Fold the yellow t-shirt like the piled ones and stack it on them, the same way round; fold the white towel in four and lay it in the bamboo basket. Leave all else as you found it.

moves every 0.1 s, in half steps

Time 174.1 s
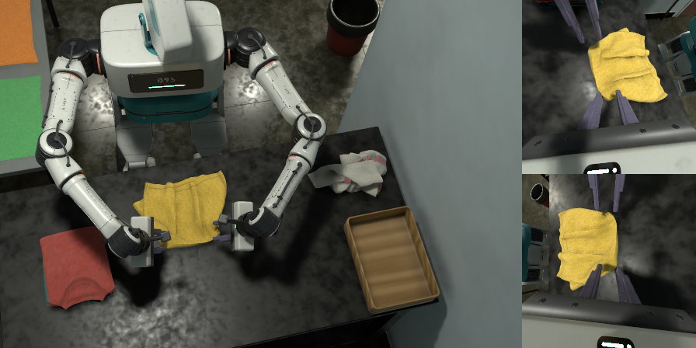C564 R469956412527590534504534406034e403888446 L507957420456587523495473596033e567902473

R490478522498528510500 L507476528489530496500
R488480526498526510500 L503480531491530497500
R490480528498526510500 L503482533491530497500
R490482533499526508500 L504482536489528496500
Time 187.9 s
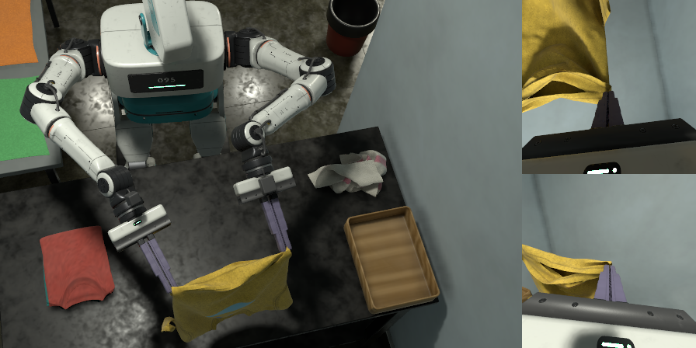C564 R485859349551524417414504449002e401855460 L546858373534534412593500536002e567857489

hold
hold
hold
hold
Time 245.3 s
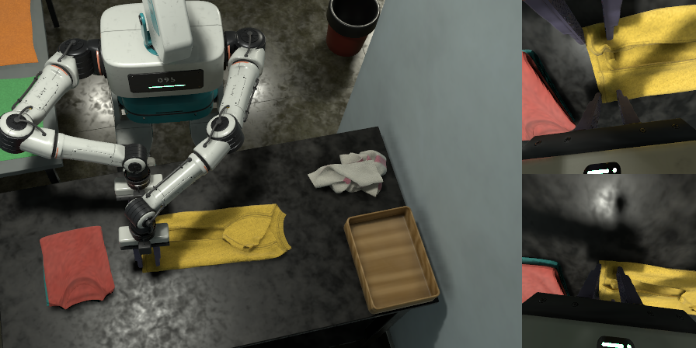C564 R455966429504596471599500513037e381879453 L460966398502599483599500513037e510891463

R501506498 L500502500
L498504499
R500504500 L500504500
R501506498 L500504500
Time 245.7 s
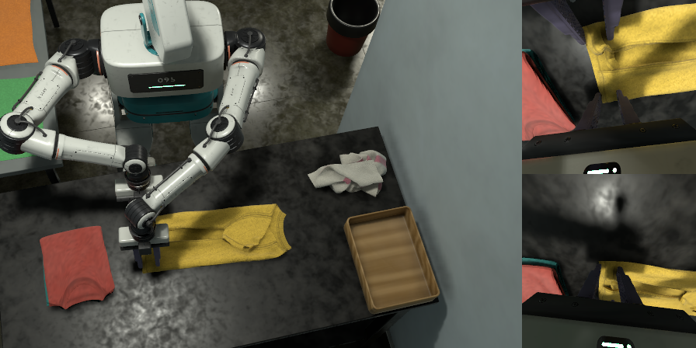C564 R455967429504596471599500513037e381880452 L460966398502599483599500513037e510891463

R501508498 L500504500
R501508498 L500504500
R501506498 L500504500
R499506497 L501504498
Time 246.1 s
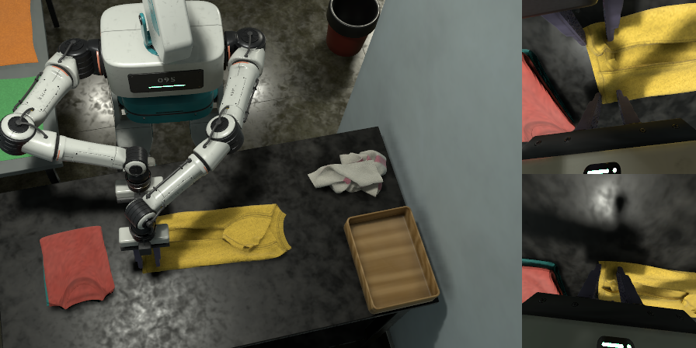C564 R455968429504596471599500513037e381881452 L460967398502599483599500513037e510891463

R499506497498500499494 L501504498500500500495
L498504499
L498504499500500500495
R498506499 L500504500
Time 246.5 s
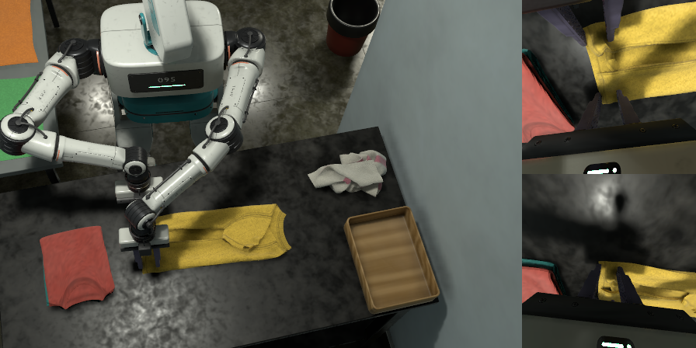C564 R455969428504595471599500513037e381881452 L460968398502599483599500513033e510892463

hold
L501504498
hold
R498506499 L499504497
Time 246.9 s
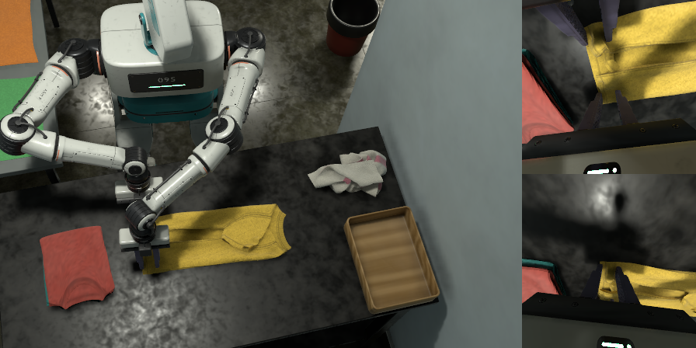C564 R455969428505595471599499513031e381881452 L460968398502599483599500513032e510892463

R498508499502502501496 L501504498500500500495
R500508500 L503506499
R502508501501500503494 L504506500500500500490
R504508500 L504506500500500500490
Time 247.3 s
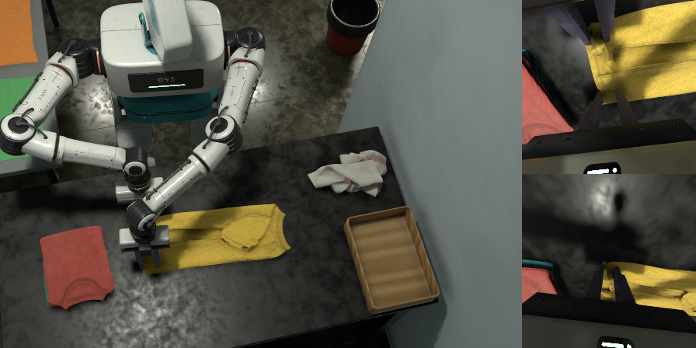C564 R456969428505596471599499513022e381881452 L461969398503599483599499513024e510893463

R504508501501500503496 L504506500499500502493
R504508501 L504506500
R504508501500500500495 L506506500500500500497
R504508501 L506508500
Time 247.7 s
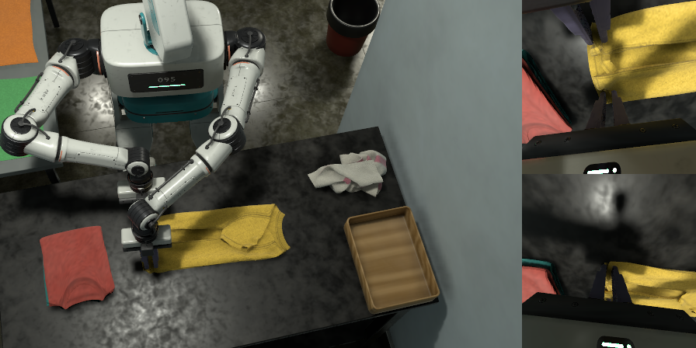C564 R457969428504595471599500513013e382881451 L462969398502598483599500513014e512892463

R504508501502500501493 L506508500502500501493
R506508500502500501493 L509508499502500501493
R506510500 L508508501
R507508503 L510508502
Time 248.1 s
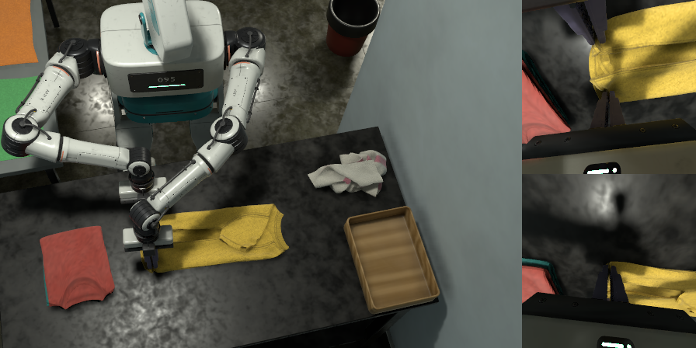C564 R458969428504596471599500513006e383881451 L463969398502599483599500513005e513892463

R509508503 L513508500
R507508503 L511508500
R506508502
hold
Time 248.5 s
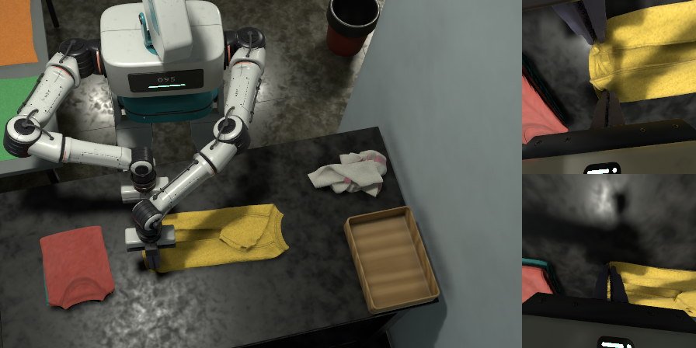C564 R459969428504595471599500513006e385881451 L464969398502599483599501513005e515892462

hold
hold
R499500502 L503502499
R499492502502500501500 L503494499500500500500
R497484501 L498484499500500504500
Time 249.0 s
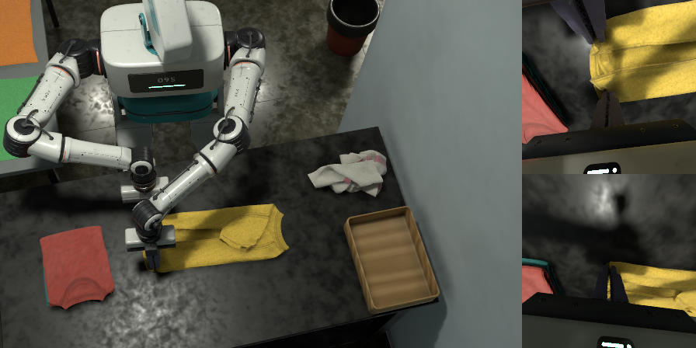C564 R459968429504596471599500513006e385881451 L464968398502599483599501513004e515891463

R493476502501500503500 L492478499500500511495
R487474501503500503500 L488476498500500513500
R483474500503500503500 L484474498500500513500
R477476498503500503500 L480474497502500511500
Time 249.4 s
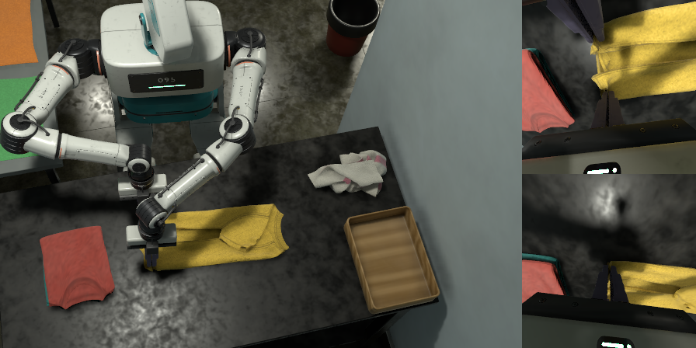C564 R456962429502596473599502513006e382878452 L462963398493598483599509513003e519889462

R475476497503500503500 L478476496501500513500
R474478497503500503500 L474480497500500513500
R474480497502500505500 L474480497500500513500
R471482498502500505500 L472482496500502513500
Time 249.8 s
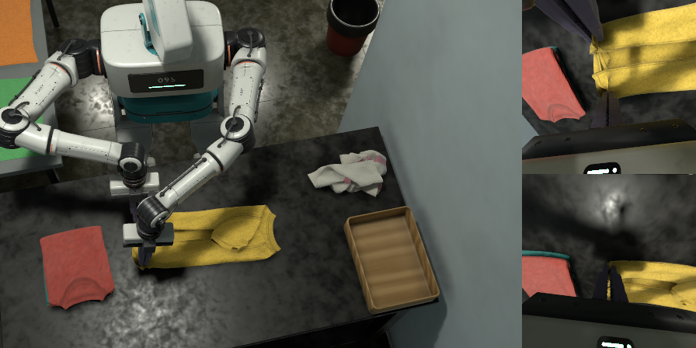C564 R451958428500597475599504513006e378876455 L457958397485598484598517513003e518889462

R470484495503502503500 L470484495501500513500
R470486495503500503500 L470486495501500513500
R472486496503500503500 L472486496500500513500
R475488497502500505500 L474488497500500513500
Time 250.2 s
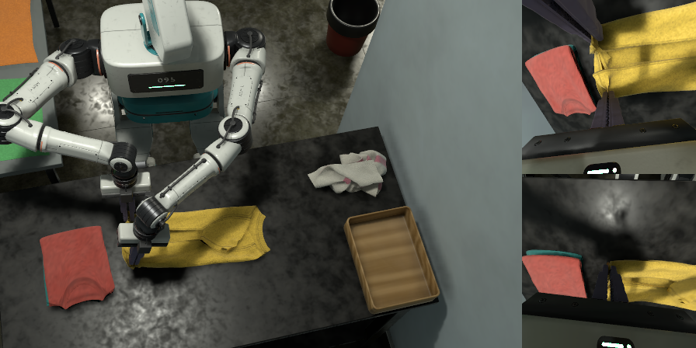C564 R444954427497597477599506513006e373875457 L450954396475595484595527513003e517890462

R475490497 L475488497500500513500
R477492498503500503500 L478490496500500513500e498496499
R482494497e491492507 L480492497500500511500e497498501
R490496498501502503500 L488496498500500506500
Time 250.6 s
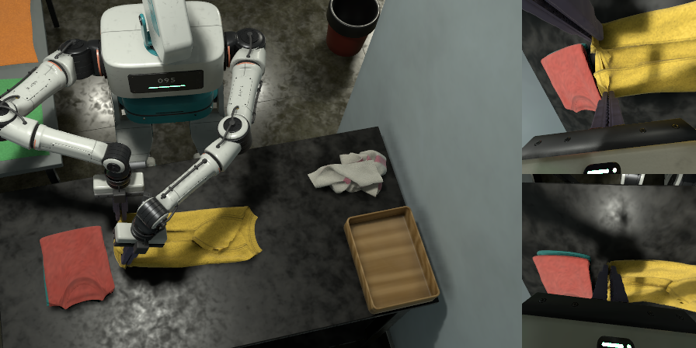C564 R439952427495598479599508514006e371875459 L445952395466593485593536513003e517890462

hold
hold
hold
hold
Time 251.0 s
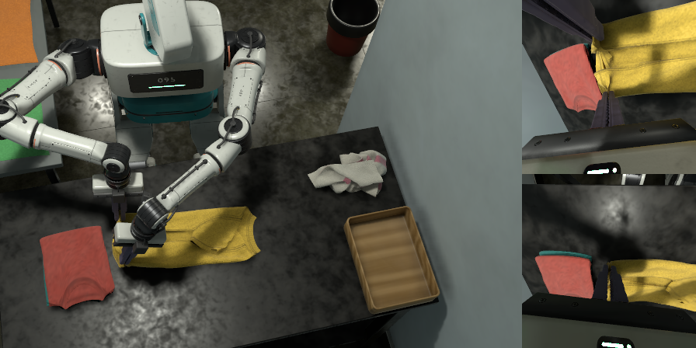C564 R439952427494598479599509513006e371874459 L444952395465593484592537513003e517890462

R508488501498498499500 L508488501501502503500
R516476502499498497500 L518476503
R525470503 L525468503501502503500
R526470503501500496500 L526468503
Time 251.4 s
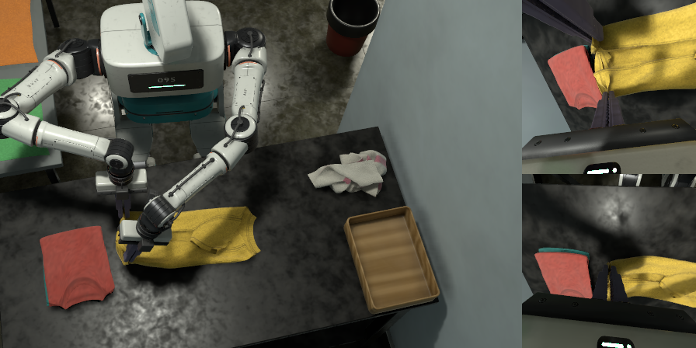C564 R442948427495598478599508513006e373872459 L447948396464592485592538512003e521888462

R530468505 L531470503502500501500
R535468504500500496500 L534470506
R541470505 L540468506502500501500
R545472506501500496500 L545470506504502501500
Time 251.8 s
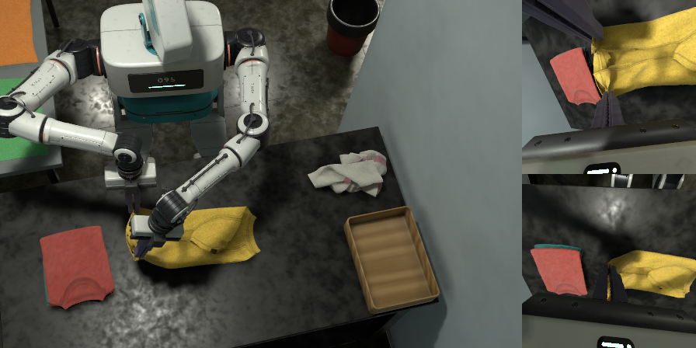C564 R450941428498598479599505514006e378869458 L455941397464592486592538512003e529885463

R551472506501500496500 L551474506e542482507
R553474507500500496500 L553474507
R557476508500500496500 L557476508502500501500
R560480510501500496500 L561482508
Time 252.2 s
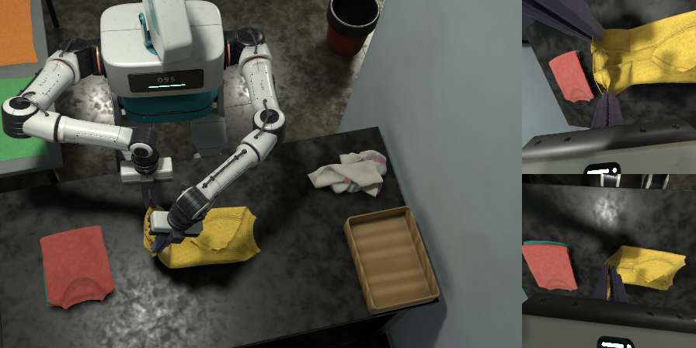C564 R463934430501598479599501513006e387866456 L469934398463592488591539512003e539882464

R565486509501500496500e553486494 L566486507
R567490508500500496500e555488497 L567488510502502501500
R569494509500500494500e555494497 L567494510504502501500
R569500509500500494500 L569500509
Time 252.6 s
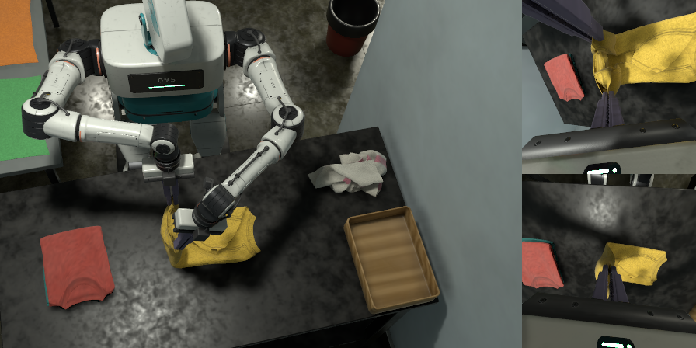C564 R476932432504598480599499513006e399864455 L482932400462592489591539512003e550882468

R569504509500500494500 L571506509e552502520
R569508509 L569510511502502501500e549500523
R569514511500500496500 L567514510
R567520510500500494500 L566518507502500501500
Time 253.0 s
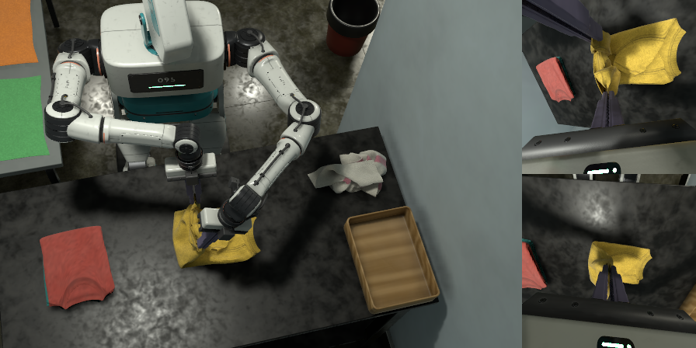C564 R492934434507598480599496513006e412865454 L497934402461592491591539511003e562883472

R563524508500500494500 L563524508502500501500
R559526507500500496500 L559528509
R555532508500500496500 L555532508502502501500
R551534506500500494500 L551534506
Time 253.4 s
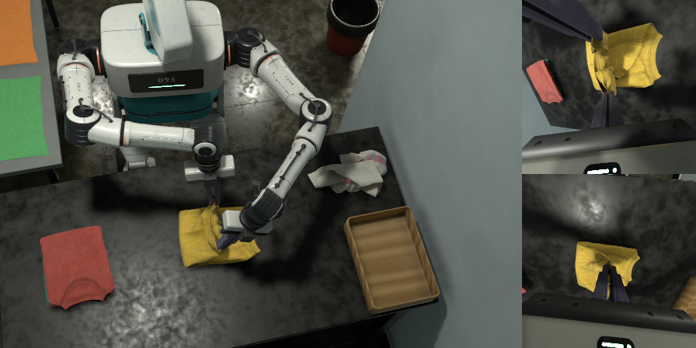C564 R505940436510598480599492513006e423869454 L510940404461592492591540511003e570887476

R545536504500500494500 L547538505502500501500
R541538505 L541538505502500501500e520514514
R537540505500498496500 L537540505502500501500e515510510
R530540505500500494500 L530540505502500501500
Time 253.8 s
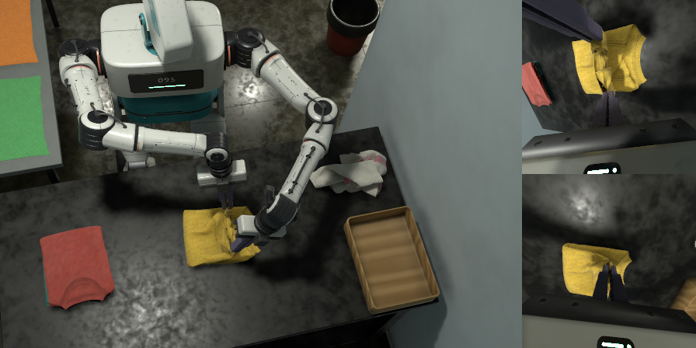C564 R515950437514597481598489514006e431875454 L521950405460592493591540512003e575891479

R526540503 L525540503
R521538501501500496500 L523538502
R518538503 L518538503502500501500
R513536500500500496500 L512538502
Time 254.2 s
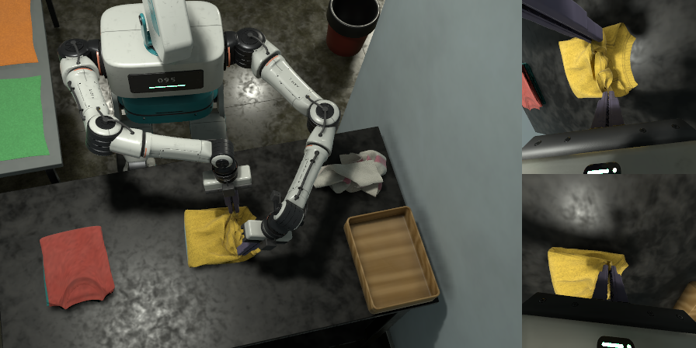C564 R520959437516597482598486513006e435880454 L525959406460591495591541512003e577896480

R510534502 L510534502
R506530502500500496500 L508528501500502500500
R504518501 L504518500
hold
